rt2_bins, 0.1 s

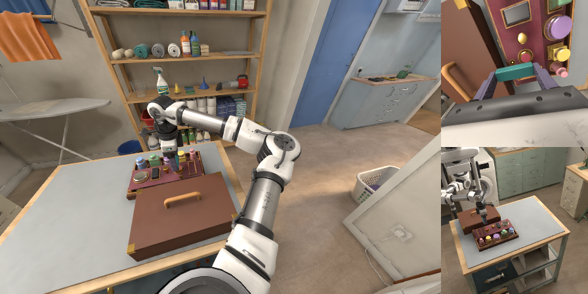R 713 44 156, 0 1 -100, 100 -4 0, 75. Base. Camera 253 -22 568, 76 -20 -62, -26 -97 0

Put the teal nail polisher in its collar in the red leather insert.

0 134 116 118 129 128 130 107 128 128 128
